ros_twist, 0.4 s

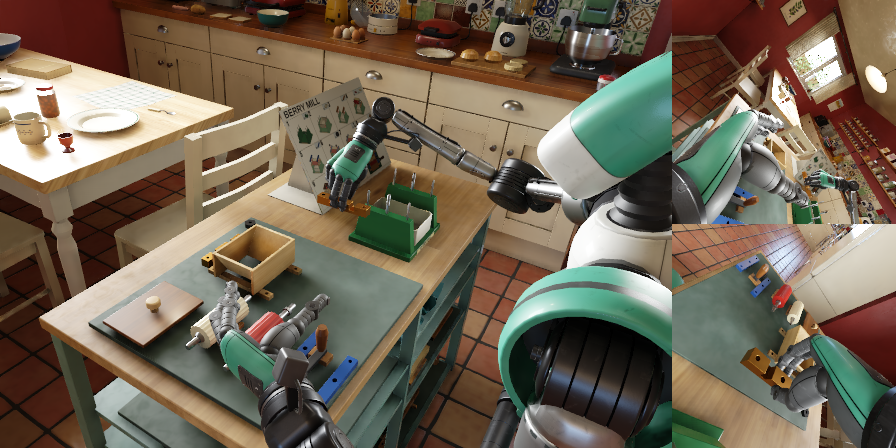R 610 -233 157, 22 0 -98, 0 100 0, 17, tips 16 29 124, 24 60 125, 7 60 126, -10 43 56, -22 41 51. L 410 280 321, 31 -95 8, -95 -30 12, 96, tips 15 12 123, 21 -106 124, 4 -106 125, -13 -107 122, -28 -104 102. Base. Camera 103 676 738, 42 -74 -52, -85 -52 5

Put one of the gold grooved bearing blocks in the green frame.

right_twist: {linear: {x: -0.065, y: -0.100, z: 0.106}, angular: {x: 0.00, y: -0.01, z: 0.00}}
right_gripper: {position: 0.002}
right_thumb: {thumb_x: 0.000, thumb_y: 0.000, thumb_z: 0.000}
right_index: {index_x: 0.000, index_y: 0.000, index_z: 0.000}
right_middle: {middle_x: 0.000, middle_y: 0.000, middle_z: 0.000}
right_ring: {ring_x: 0.000, ring_y: 0.000, ring_z: 0.000}
right_little: {little_x: 0.000, little_y: 0.000, little_z: 0.000}
left_twist: {linear: {x: 0.000, y: 0.000, z: 0.000}, angular: {x: 0.00, y: 0.00, z: 0.00}}
left_gripper: {position: 0.096}
left_thumb: {thumb_x: 0.000, thumb_y: 0.000, thumb_z: 0.000}
left_index: {index_x: 0.000, index_y: 0.000, index_z: 0.000}
left_middle: {middle_x: 0.000, middle_y: 0.000, middle_z: 0.000}
left_ring: {ring_x: 0.000, ring_y: 0.000, ring_z: 0.000}
left_little: {little_x: 0.000, little_y: 0.000, little_z: 0.000}
cmd_vel: {linear: {x: 0.000, y: 0.000}, angular: {z: 0.000}}
